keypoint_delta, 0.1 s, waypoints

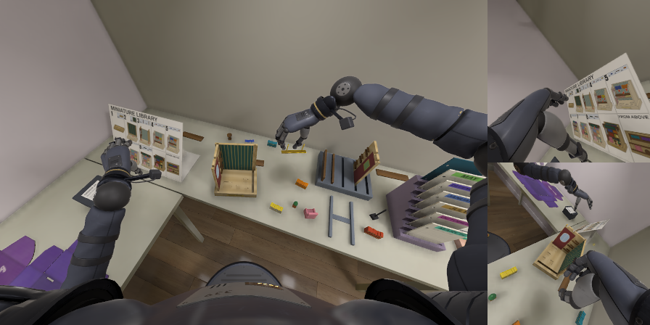R 162 417 402, -1 100 0, -100 -1 4, 24, tips 15 27 125, 21 66 126, 4 67 125, -13 66 122, -27 69 109. L -397 451 375, -27 77 58, 32 64 -69, 96, tips 15 12 123, 21 -106 124, 4 -106 125, -13 -107 122, -28 -104 102. Base. Head 0 52. Camera 666, 0 79 62, 100 0 0

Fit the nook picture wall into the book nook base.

R550490501505500500495500496t500499500i500500500m501499500r500499500l500501500 L500501499499499502499498501 B500500501 E501499
